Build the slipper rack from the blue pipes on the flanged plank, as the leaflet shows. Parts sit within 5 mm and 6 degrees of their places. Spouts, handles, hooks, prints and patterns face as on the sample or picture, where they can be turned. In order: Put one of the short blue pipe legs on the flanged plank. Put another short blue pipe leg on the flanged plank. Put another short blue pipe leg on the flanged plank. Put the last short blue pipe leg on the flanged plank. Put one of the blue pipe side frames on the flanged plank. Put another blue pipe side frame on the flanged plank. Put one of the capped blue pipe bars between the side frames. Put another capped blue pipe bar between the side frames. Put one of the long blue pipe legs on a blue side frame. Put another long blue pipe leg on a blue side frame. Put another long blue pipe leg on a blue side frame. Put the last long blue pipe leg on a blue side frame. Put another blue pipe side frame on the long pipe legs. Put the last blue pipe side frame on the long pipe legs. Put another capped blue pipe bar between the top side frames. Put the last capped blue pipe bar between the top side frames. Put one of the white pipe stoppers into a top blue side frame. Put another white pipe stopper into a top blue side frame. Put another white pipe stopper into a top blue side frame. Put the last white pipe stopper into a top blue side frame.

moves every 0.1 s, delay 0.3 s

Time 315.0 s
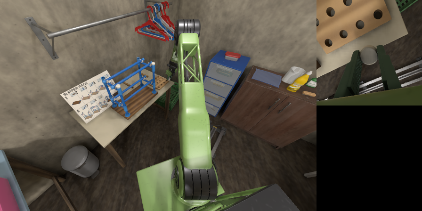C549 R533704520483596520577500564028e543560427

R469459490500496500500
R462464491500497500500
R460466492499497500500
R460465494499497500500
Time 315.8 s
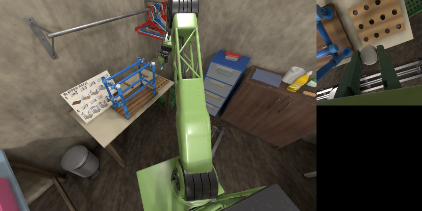C549 R510667513482597518570500571028e530535411

R464459502500498500500
R463462502500497500500
R460466502500497501500
R457473502500497501500
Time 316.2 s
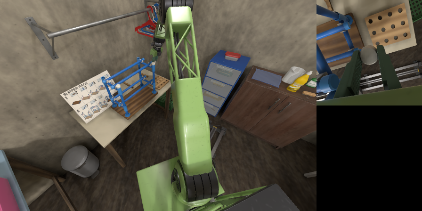C549 R494649513481597517567500574028e521528404

R455482500500497500500
R456495499500497500500
R459504498
R471509499500498501500
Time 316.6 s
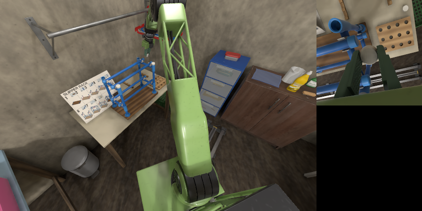C549 R476634513480597516564500577028e513526401

R484511499
R494507500
hold
hold
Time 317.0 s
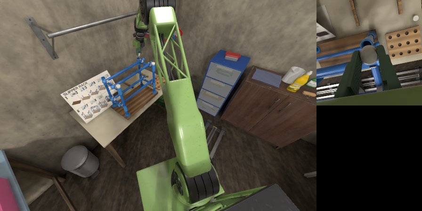C549 R460635513480597515561500579028e504529401

hold
R500504500
R500508500501500499500
R500511500
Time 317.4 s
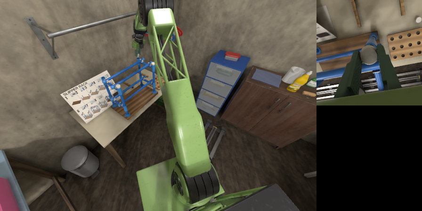C549 R458636513479597515560501580028e503530401

R500510500
R501512500
R500514500
R500516500
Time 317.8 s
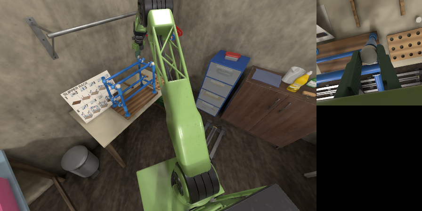C549 R458640513480597516560499580028e502531402

R500516500
R500513500
hold
R500509500
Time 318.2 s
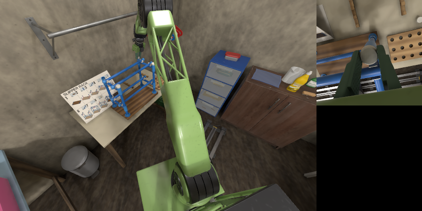C549 R458643513480596517560499580028e502532403

R500505500
R500502501
R500499501
R500499500
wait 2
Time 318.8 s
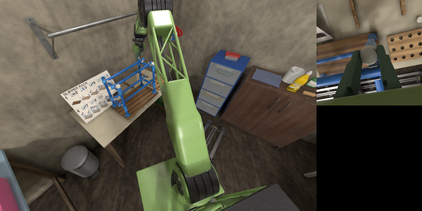C549 R458643513480597516560499580028e502532403

R500499500500500500520
hold
hold
hold
hold
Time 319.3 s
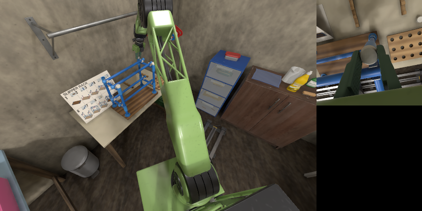C549 R458643513480597516560499580029e502532403

hold
R500499500
R500497501
R495495506
R486496514
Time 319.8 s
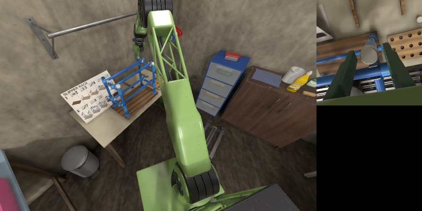C549 R458643513480597516560499580048e502532403

R474499522
R465500529501500500500
R463503534
R464508537
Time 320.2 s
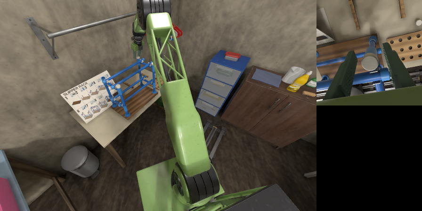C549 R454641517480597516560499580048e501534404

R473517539501500501500
R485527539502500502500
R500534537
R511540534502501502500
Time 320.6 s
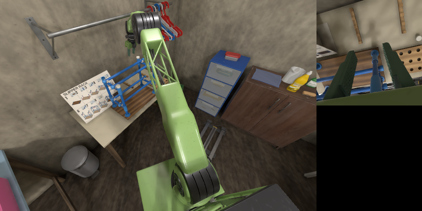C549 R438643531480597516560499580048e491552414

R520542529502501503500
R525541525502500503500
R528540523502500502500
R530539522502500502500
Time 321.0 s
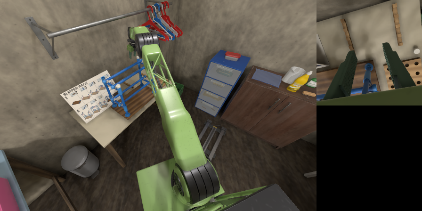C549 R439659546478596519561499579048e490577426

R534536520502500503500
R538534518502500503500
R540531516503500503500
R542529514503500503500
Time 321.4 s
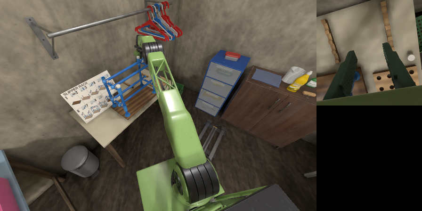C549 R452676556474594521561499579048e497591433

R546525511502500503500
R547523509502500503500
R546526507503500503500
R542531506503500503500
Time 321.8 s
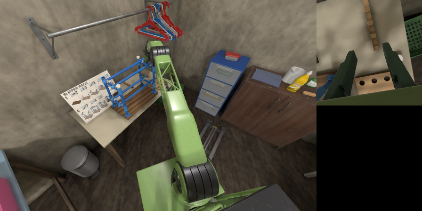C549 R470689563470592524561499579048e508599438

R534536505502500503500
R523539504502500503500
R512533503
R505523501501500501500
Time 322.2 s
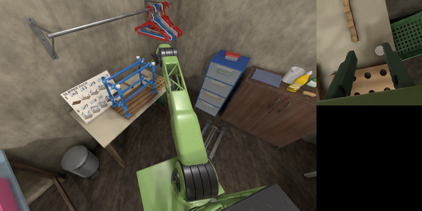C549 R489701566466590527561499579048e522603441

R502512500
R501505500
hold
hold
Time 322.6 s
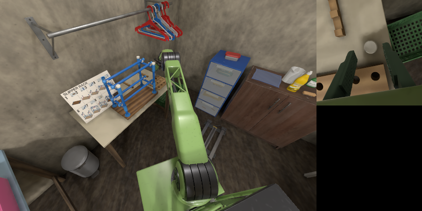C549 R494714567463588529561499580048e527611444

hold
hold
R498505501
R497512502500500501500
R496522503
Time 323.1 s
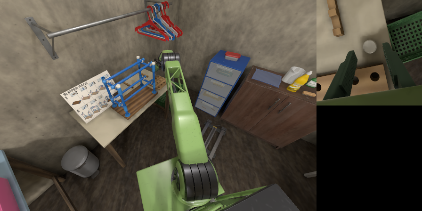C549 R494715567463588529561499580048e527612444

R495526504
R495523503
R497515502
R499506501500501500500
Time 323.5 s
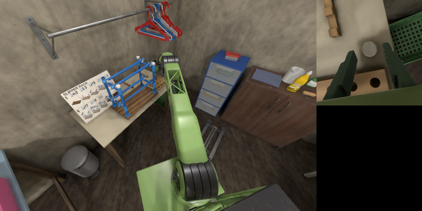C549 R492721568463588529561500580048e526618445

hold
hold
R500500500500500500460
R500500500500500500460
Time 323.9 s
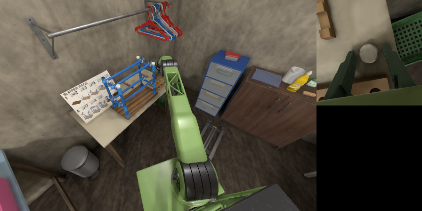C549 R491727569463588529561500579048e525625445

R500500500500500500460
R500500500500500500460
hold
hold
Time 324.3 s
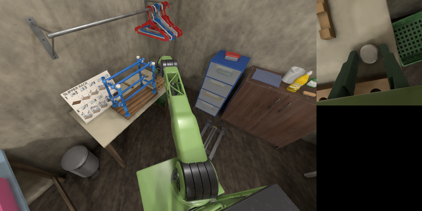C549 R491727569463588529561500579034e525625445

hold
hold
R500500500
hold
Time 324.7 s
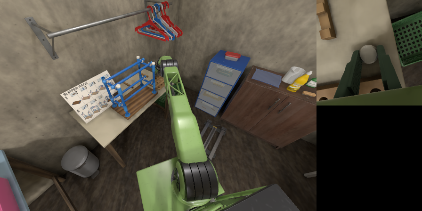C549 R491727569463588529561500579028e525625445

R500499500
R501494500
R502487499
R502482498
R500479497
R492476496500499500500
R482471495
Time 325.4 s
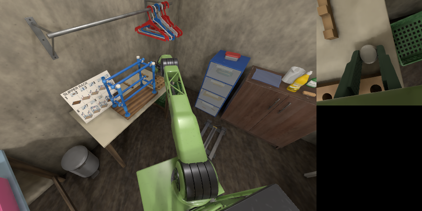C549 R491723569463588529561500579028e525623445

R472466494499499499500
R466463492499499499500
R464461491
R464461492500498500500
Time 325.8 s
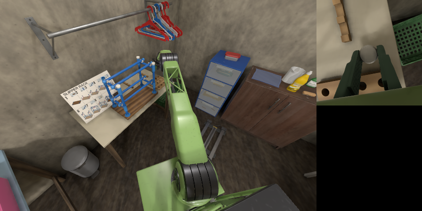C549 R486712567463588529561500580028e524612443

R463462492
R463463492499498499500
R463461492
R463461492
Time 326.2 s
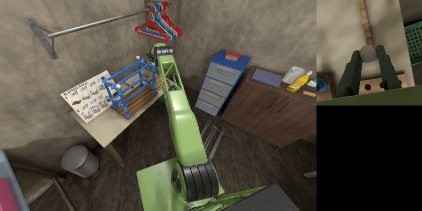C549 R471695563463589527559500581028e514600440

R463462492500499500500
R463462492500498500500
R463463489
R464463486500498500500
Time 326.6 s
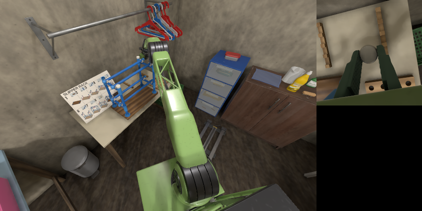C549 R455678560463589526558500582028e505591435

R465464479500498499500
R468470473499498499500
R471474464499498500500
R475478458500498500500
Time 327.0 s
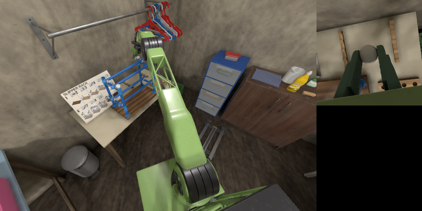C549 R439662554463589525555499583028e496584431

R478483453500498500500
R480485452500498500500
R482487451499498500500
R481487450499497499500
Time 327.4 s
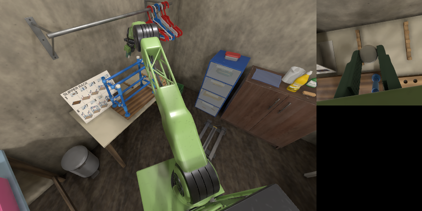C549 R427651538462589524553499585028e490565420

R482487451
R482488451500498500500
R483488450500497500500
R483489449499497500500
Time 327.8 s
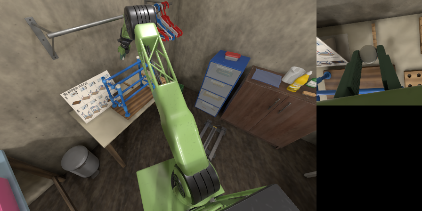C549 R419646516462590523550499587028e486545406

R484490449499498500500
R486491449499498501500
R487492448500497501500
R488494448500497500500
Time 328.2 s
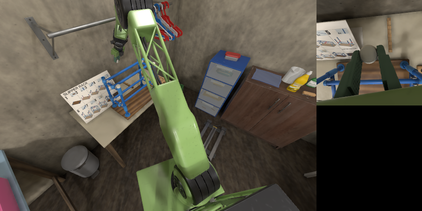C549 R411641494461590522547499588028e483530392

R489494447500497500500
R489495447499497501500
R490495447499497501500
R490496448
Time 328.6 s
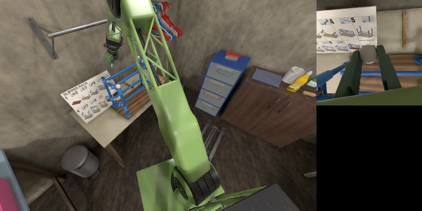C549 R406637472459589521544499590028e481517379

R491497451500498501500
R492498458500497501500
R494501471
R496503483
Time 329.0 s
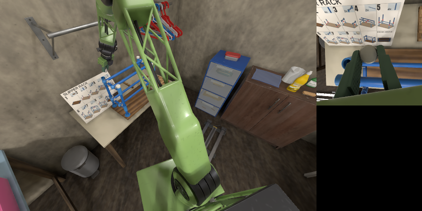C549 R402636449458588519541500591028e480507365

R498503493
hold
R500500500
hold
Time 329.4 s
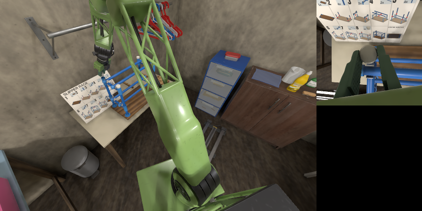C549 R399636437457588518539500592028e479503358

R500501500
R500504500
R501508500499500500500
R501510500
R500510500
R500511500
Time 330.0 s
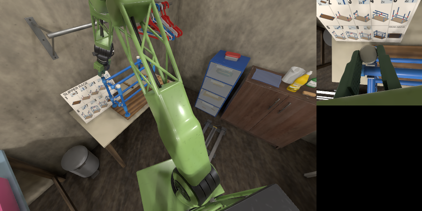C549 R399637437457588518539500592028e479503358

R500514500
R500517500
R500516500
R500512500
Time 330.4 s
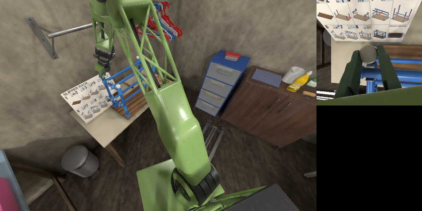C549 R399640438456588518539501592028e478505360

hold
R500508500
R500505500
R499502500
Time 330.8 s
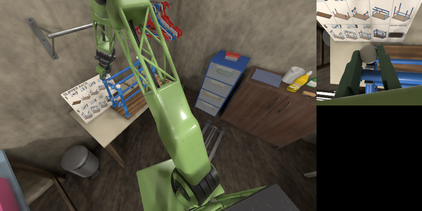C549 R399643438456588518539501592028e477506361

R499499500
hold
R500499500
hold
hold
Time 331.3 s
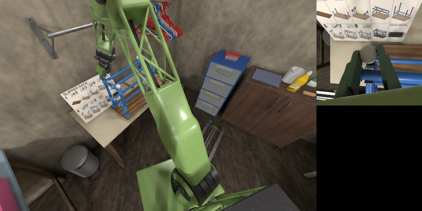C549 R400643437456588517539501592028e477506361

R500499500500500500520
hold
hold
hold
hold
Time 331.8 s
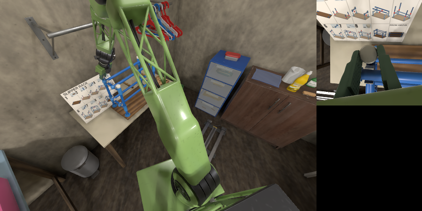C549 R400643437456588517539501592028e477506360

hold
R501497500
R501492500
R505485495
R511480486
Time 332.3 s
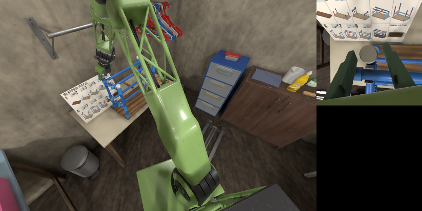C549 R400642437456588517539501592048e477506360

R519477475
R526479467
R530482464
R531483463
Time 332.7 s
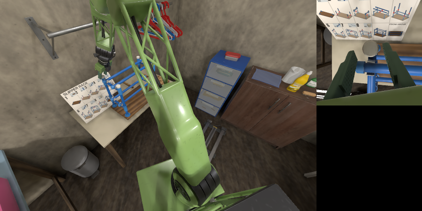C549 R402637435456588517539501592048e481501356

R529485465
R526488469
R520493476
R512499485
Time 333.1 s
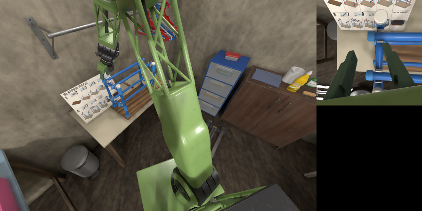C549 R414628420456588518539501592048e491490343

R506503493
R502502498
hold
R500500500
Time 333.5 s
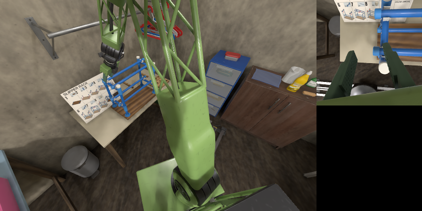C549 R423625409456588518539501592048e498484335

R500501500
hold
hold
hold
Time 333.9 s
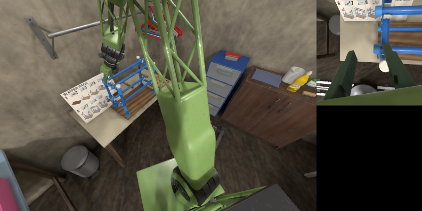C549 R424625409456588517539501592048e498484334

hold
hold
hold
hold
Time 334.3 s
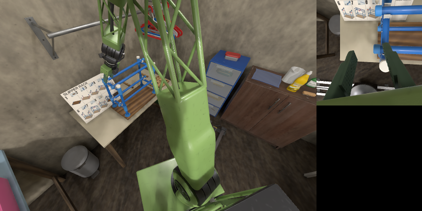C549 R424625408456588517539501592048e498484334

hold
hold
hold
hold
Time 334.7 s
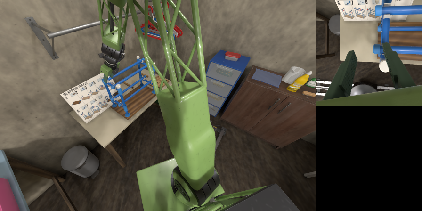C549 R424625408456588517539501592048e498484334

done
